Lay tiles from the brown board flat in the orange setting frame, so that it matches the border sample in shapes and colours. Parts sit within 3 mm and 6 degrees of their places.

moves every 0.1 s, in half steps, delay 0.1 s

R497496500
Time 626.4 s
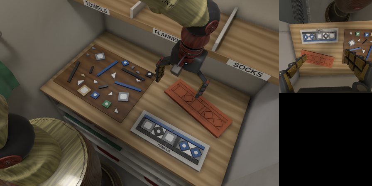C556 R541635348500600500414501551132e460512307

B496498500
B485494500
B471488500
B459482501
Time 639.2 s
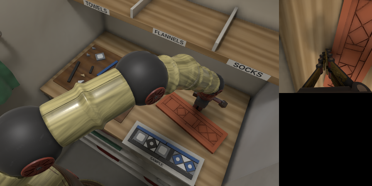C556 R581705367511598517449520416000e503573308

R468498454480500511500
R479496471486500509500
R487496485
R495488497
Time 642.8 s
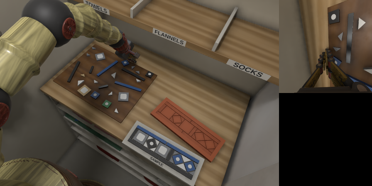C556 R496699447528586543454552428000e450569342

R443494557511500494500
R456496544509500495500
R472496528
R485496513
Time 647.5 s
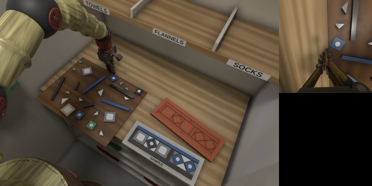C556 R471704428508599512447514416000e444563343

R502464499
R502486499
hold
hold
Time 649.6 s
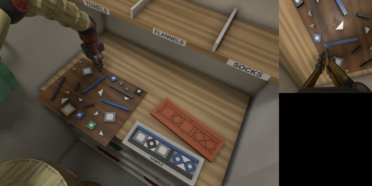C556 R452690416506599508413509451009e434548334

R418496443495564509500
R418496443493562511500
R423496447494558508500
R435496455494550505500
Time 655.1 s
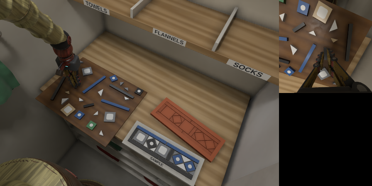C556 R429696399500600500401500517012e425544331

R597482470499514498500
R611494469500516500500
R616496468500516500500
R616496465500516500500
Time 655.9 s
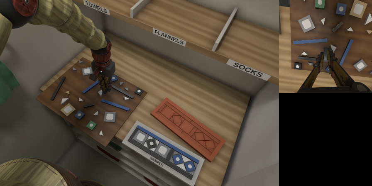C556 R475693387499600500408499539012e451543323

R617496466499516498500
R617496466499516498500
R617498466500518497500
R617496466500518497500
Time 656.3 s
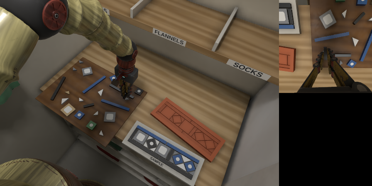C556 R500693380499600500414499551012e464546319

R617496466500516497500
R616496468500516500500
R608498468500516500500
R594498472500514497500
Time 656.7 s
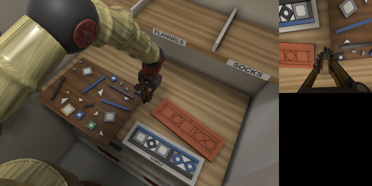C556 R525693373499600500421499561012e477550315

R572498477500512497500
R545494486
R522496492499504498500
R507496499
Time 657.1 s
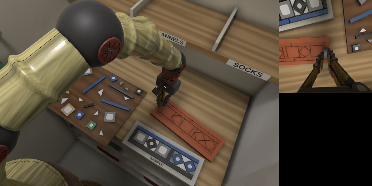C556 R539693369499600500425499566012e482553313

hold
hold
hold
hold
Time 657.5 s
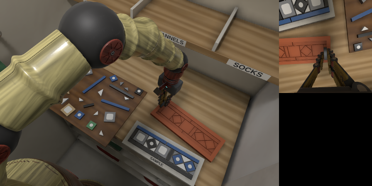C556 R539693369500600500426500567012e482553314

R496496498
R494496499
hold
hold
hold
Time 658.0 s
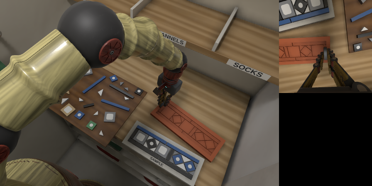C556 R539693369500600500426500567012e482553314

R499514498
R499530498
R496534498
R497524500
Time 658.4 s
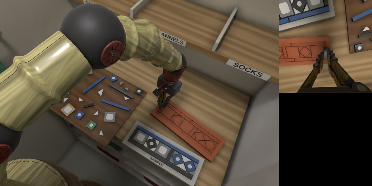C556 R539698369499600500426500567012e484557315

R499516498
R497510497
R499504498
hold
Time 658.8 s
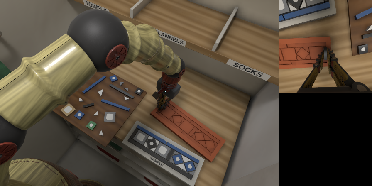C556 R539701369500600500426500567012e484558316

hold
R497500497
R497496497
R497496497502498499500
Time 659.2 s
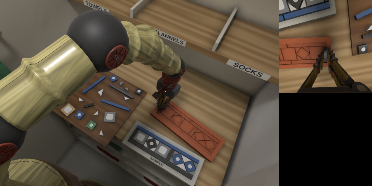C556 R539701369499600500426500567012e484558316

R499496496
R499500496
R499504498
hold
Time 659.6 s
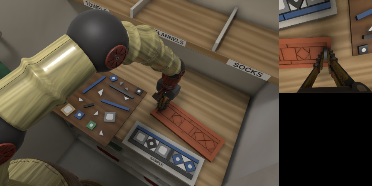C556 R539701368500600500425500566012e484558315

R499498498
R499498498
hold
R499498498500500500505
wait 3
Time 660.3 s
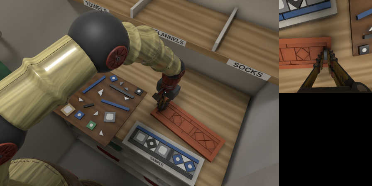C556 R539702369500600500425500566012e484558315

hold
hold
hold
hold
R497488500
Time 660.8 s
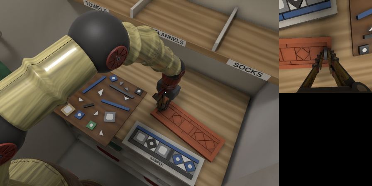C556 R539702368500600500425500566017e484558315

R494476499
R480466501500492500500
R457464501500480500503
R424472505500464500500
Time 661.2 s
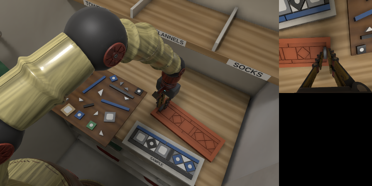C556 R536697369500600500422499563017e481553314

R397484507500452500500
R380494508500446500500
R378496509500444500500
R378496509500444500500
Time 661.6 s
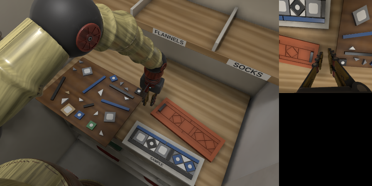C556 R514695371500600501405500532020e468546316

R378496509500442500500
R377498508500442503500
R378498509500442503500
R380498508500442503500
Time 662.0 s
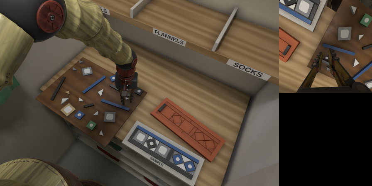C556 R488695373501600500401501490020e454541318

R380496508501444502500
R380496508501444502500
R379498506500442503500
R381500509500444503500
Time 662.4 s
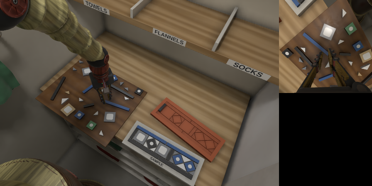C556 R462695375501600500413501450020e440538319

R388502509500446503500
R405504508500454503500
R424508505501464502500
R452510501501476502500
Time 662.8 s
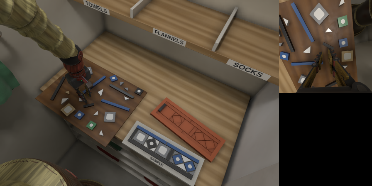C556 R440696377501600500437500422020e429538321

R474508500500488503500
R492504499500496503500
R500502500
hold
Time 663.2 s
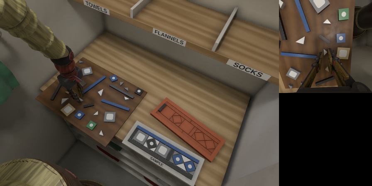C556 R434698378500600500445500417020e427539323

hold
hold
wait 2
R503498495
hold
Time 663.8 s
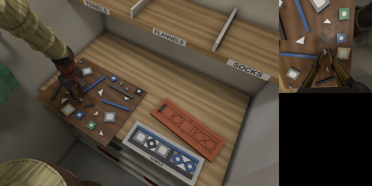C556 R434698378500600500444500417020e428540323

R502496496
hold
hold
R500506500
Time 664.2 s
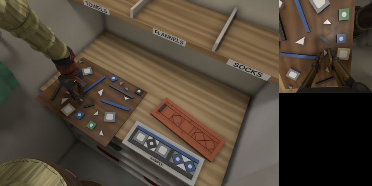C556 R435698378500600500444500417020e428539323

R500516500
R500518500
R500512500
R500504497
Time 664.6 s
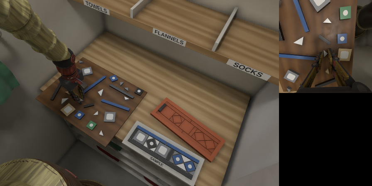C556 R435702378500600500444500417020e428542325

hold
hold
R502496499
R502498499500500500489
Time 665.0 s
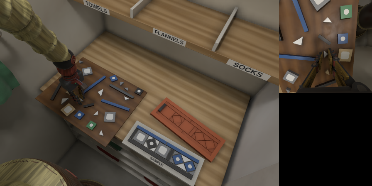C556 R435702378500600500444500417020e428542325

hold
R500496497
hold
hold
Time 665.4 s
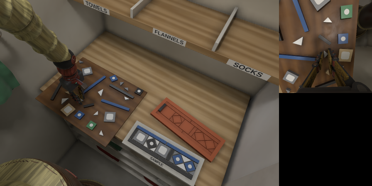C556 R435703378500600500444500417011e428542325

hold
hold
hold
R500486497
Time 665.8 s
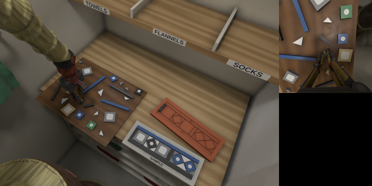C556 R435702378500600500444500417011e428542325

R503474497
R519462495503504500500
R541460490500510500500
R572470480500518500500
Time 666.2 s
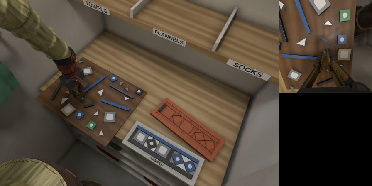C556 R439696377500600500442500419011e430538321

R599484476500524500500
R614496472500526500500
R618498473500526500500
R617498472499528498500
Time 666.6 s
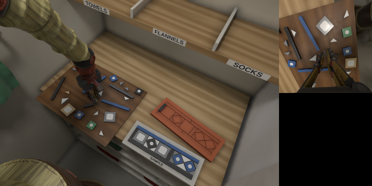C556 R462695372499600501428500431011e442537317

R618496471499528498500
R618496471499528498500
R619496472500528497500
R619498472499528498500
